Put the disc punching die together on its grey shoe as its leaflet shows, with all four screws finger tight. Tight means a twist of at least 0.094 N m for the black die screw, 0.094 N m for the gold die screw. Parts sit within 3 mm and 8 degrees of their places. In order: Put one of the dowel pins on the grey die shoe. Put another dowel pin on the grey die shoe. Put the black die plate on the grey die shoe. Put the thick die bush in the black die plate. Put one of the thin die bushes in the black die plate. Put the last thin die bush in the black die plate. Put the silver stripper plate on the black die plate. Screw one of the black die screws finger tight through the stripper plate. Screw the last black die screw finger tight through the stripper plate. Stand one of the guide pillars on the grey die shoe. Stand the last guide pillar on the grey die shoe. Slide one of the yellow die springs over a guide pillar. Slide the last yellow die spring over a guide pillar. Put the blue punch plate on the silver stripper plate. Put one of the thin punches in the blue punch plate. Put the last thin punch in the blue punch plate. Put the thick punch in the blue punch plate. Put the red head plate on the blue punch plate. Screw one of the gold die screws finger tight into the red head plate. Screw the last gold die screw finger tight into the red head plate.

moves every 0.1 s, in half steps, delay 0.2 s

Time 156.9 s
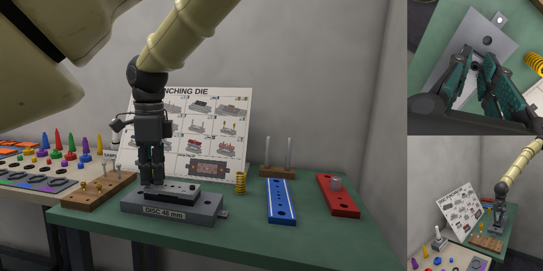C514 R471560390499600500479500598019e544438319

R498500500500394500500
R498500500500396500500e524536499
R500500500500394500500
R500500500500396500500e522532498
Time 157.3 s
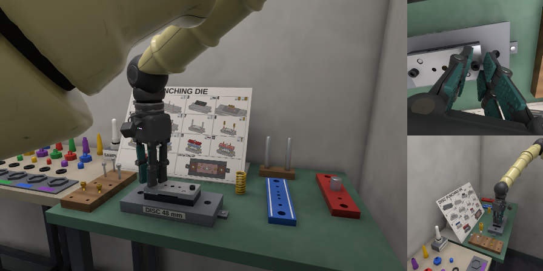C514 R471560390499600499421500561019e549445318

R500500500500398500500
R498500500500404500500
R498500500500422500500e512522499
R498498500500446500481
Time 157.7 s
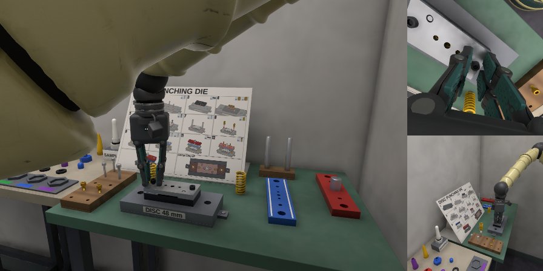C514 R471560390500600499401499487019e553451318

R500498500500474500500
hold
hold
hold
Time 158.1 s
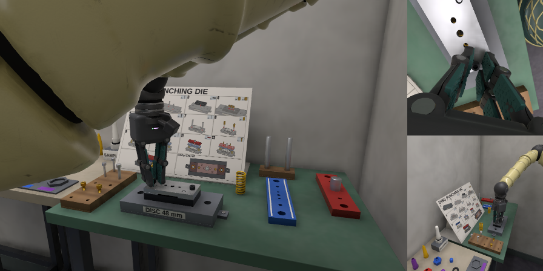C514 R471559390500600499415499447005e555454318

hold
hold
hold
R500502500500524500500
R500502500500552500500
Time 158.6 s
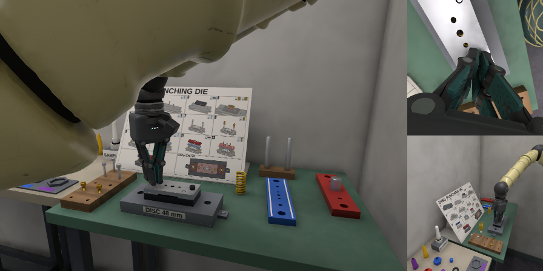C514 R471559390500600499415499447003e555454318

R500502500500578500500e492484501
R500502500500596500500
R500502500500604500500e484474500
R498502500500606500500
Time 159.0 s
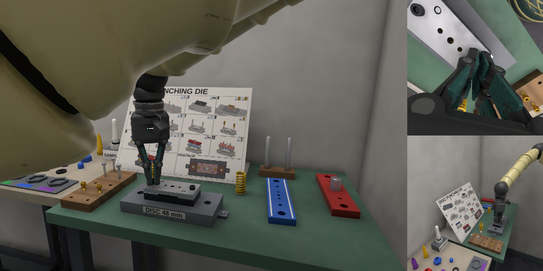C514 R471559390499600499400499498003e553451318

R498502500500606500500e480470502
R498504500500606500500
R498504500500608500500e473464505
R498504500498606500500
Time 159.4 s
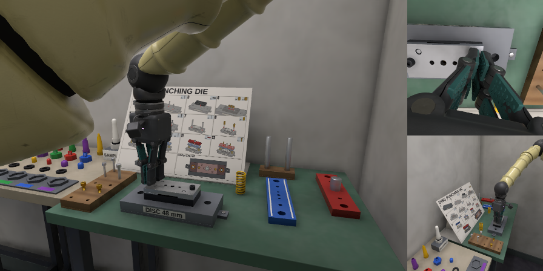C514 R471559390499600500422499562003e550446318

R498504500498606500500e467460504
R498504500500608500500
R498504500500606500500e461456506
R498504500498610500500
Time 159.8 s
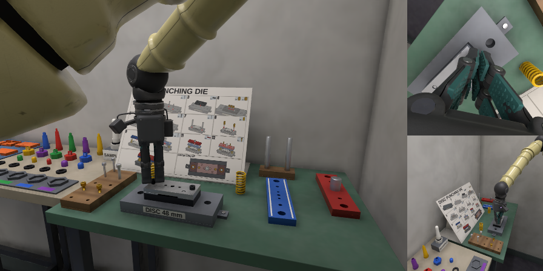C514 R471559390499600500489500599003e544437319

R498504500498610500500e447450510
R498506500500614500500
R496506500500616500500e432444513
R496506500498616500500
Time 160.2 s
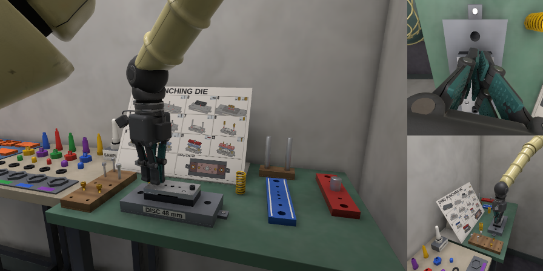C514 R471559390499600500565500576003e534427320

R496506500498616500500e416444515
R496506498498618500500
R496506498498616500500e401448519
R496508498498616498500e397452521
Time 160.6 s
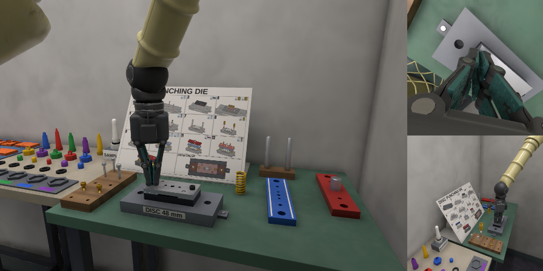C514 R471559390499600500600501498003e518415321

R494508497498616498500e397460523
R494508497498616500500
R494508497498616500500
R494508497498616500500
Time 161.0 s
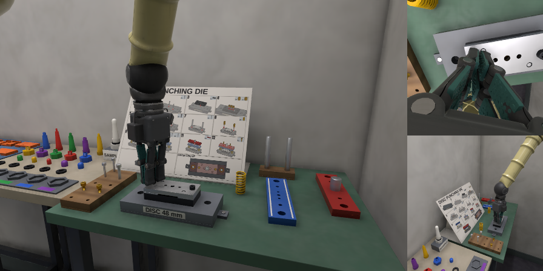C514 R471559390500600500563500422003e498404324

R494508497498618500500e405484522
R494508497498618500500e411490522
R494510497498616500500e413494523
R492510495498616500500e413498523
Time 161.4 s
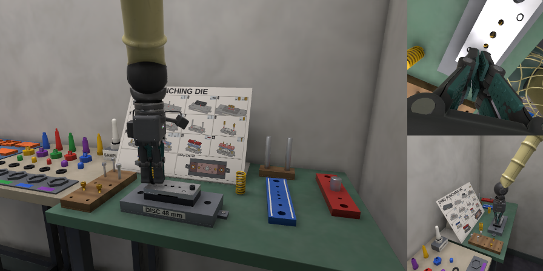C514 R472559390500600500481500402003e477398328

R492510495498618500500e413502523
R492510495496618500500e411506524
R492510495496614500500e411510524
R492510495498594500500e407516526
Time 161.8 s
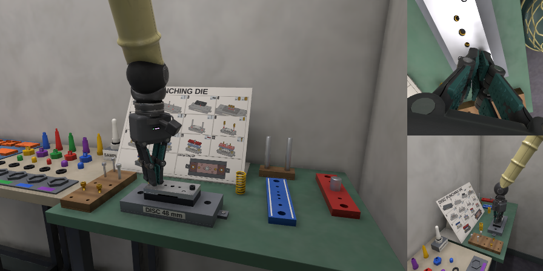C514 R472559390500600500413500451003e459397331

R492510495498570500513e419516523
R492510497498538500500e454514517
Re483510512
R500512496498502502500
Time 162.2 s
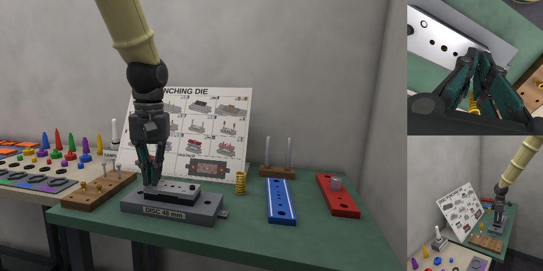C514 R471559390500600500401500512014e441399335

hold
hold
hold
R496510496498476502500
